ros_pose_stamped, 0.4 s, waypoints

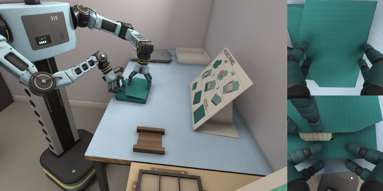R 385 177 18, 49 18 -85, 35 -94 0, 38, tips 19 -27 111, 19 27 111, -19 27 111, -19 -27 112. L 462 252 53, -12 -5 -99, 93 35 -13, 102, tips 19 58 131, 19 -59 131, -19 -59 131, -19 58 131. Base. Camera 910 -458 532, -42 72 -56, 85 52 3
right_pose: {position: {x: 0.3854, y: 0.1769, z: 0.0183}, orientation: {x: -0.947, y: -0.172, z: -0.266, w: 0.047}}
right_gripper: {position: 0.0378}
right_thumb: {thumb_x: 0.0186, thumb_y: -0.0269, thumb_z: 0.1111}
right_index: {index_x: 0.0186, index_y: 0.0271, index_z: 0.1114}
right_middle: {middle_x: -0.0186, middle_y: 0.0269, middle_z: 0.1112}
right_ring: {ring_x: -0.0186, ring_y: -0.0272, ring_z: 0.1115}
left_pose: {position: {x: 0.4623, y: 0.2525, z: 0.0530}, orientation: {x: -0.567, y: -0.821, z: 0.055, w: 0.037}}
left_gripper: {position: 0.1017}
left_thumb: {thumb_x: 0.0186, thumb_y: 0.0584, thumb_z: 0.1309}
left_index: {index_x: 0.0186, index_y: -0.0595, index_z: 0.1310}
left_middle: {middle_x: -0.0186, middle_y: -0.0589, middle_z: 0.1310}
left_ring: {ring_x: -0.0186, ring_y: 0.0578, ring_z: 0.1312}
base: {forward: 0.0000, left: 0.0000, turn_left: 0.000}

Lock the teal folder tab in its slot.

right_pose: {position: {x: 0.3842, y: 0.1777, z: 0.0139}, orientation: {x: -0.950, y: -0.169, z: -0.257, w: 0.046}}
right_gripper: {position: 0.0406}
right_thumb: {thumb_x: 0.0194, thumb_y: -0.0290, thumb_z: 0.1122}
right_index: {index_x: 0.0186, index_y: 0.0302, index_z: 0.1126}
right_middle: {middle_x: -0.0186, middle_y: 0.0269, middle_z: 0.1111}
right_ring: {ring_x: -0.0186, ring_y: -0.0277, ring_z: 0.1114}
left_pose: {position: {x: 0.4634, y: 0.2534, z: 0.0512}, orientation: {x: -0.567, y: -0.821, z: 0.056, w: 0.038}}
left_thumb: {thumb_x: 0.0185, thumb_y: 0.0589, thumb_z: 0.1308}
left_index: {index_x: 0.0186, index_y: -0.0591, index_z: 0.1311}
left_middle: {middle_x: -0.0186, middle_y: -0.0582, middle_z: 0.1312}
left_ring: {ring_x: -0.0186, ring_y: 0.0592, ring_z: 0.1312}
base: {forward: 0.0000, left: 0.0001, turn_left: -0.001}
